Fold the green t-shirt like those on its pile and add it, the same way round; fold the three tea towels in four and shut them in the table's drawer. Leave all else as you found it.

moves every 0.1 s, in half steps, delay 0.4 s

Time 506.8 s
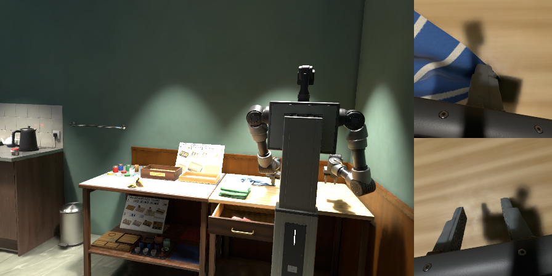C506 R718626737512588546597500476048e723603644 L637652803512592537589507455000e602595713

L500500500500500500500
hold
hold
hold
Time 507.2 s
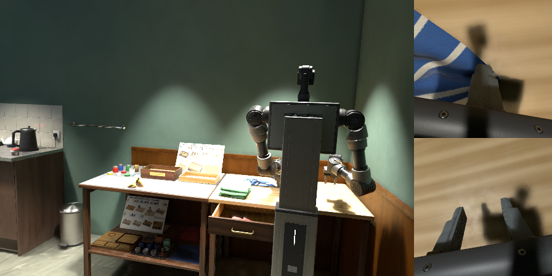C506 R718626737512588546597500476048e723603644 L646652794514592536585508447000e601597708

hold
hold
L500502500
L502504499
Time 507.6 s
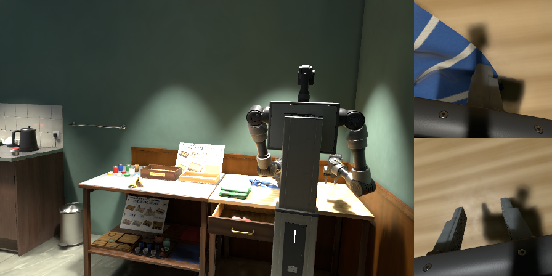C506 R718626737512588546597500476048e723603644 L646652794514592536585508447000e600597708

L512504484500504500500e492504494
L523504469500510500500e490508486
L529504459500512500500
L529504459500512500500
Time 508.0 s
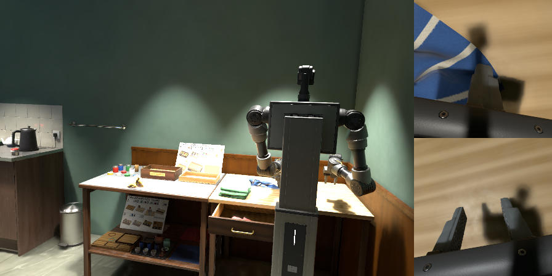C506 R718626737512588546597500476048e723603644 L646652794514592536585508447000e600597708

L529504459498512501500
L529504459498514501500
L531504461500514500500
L531504459500512500500
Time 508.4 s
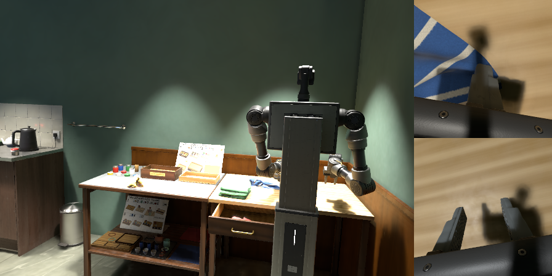C506 R718626737512588546597500476048e723603644 L651652788516592536581508442000e599598706

L531504459500512500500e491506488
L529504459498514501500e489506490
L529504459498514501500
L527504462500512500500
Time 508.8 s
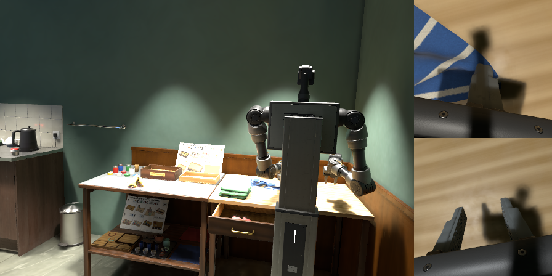C506 R718626737512588546597500476048e723603644 L657652780519592534576508435000e599600702

L518504475500508500500
L507504488
hold
hold
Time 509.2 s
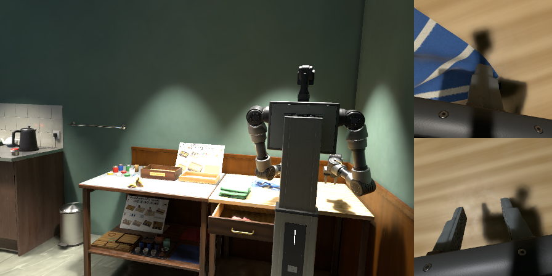C506 R718626737512588546597500476048e723603644 L663652772522592532570508429000e597601699

L498500501498500501507
L493486504501500502500
L486468508501502504511
L475446515501504504500
L465436517502506506508
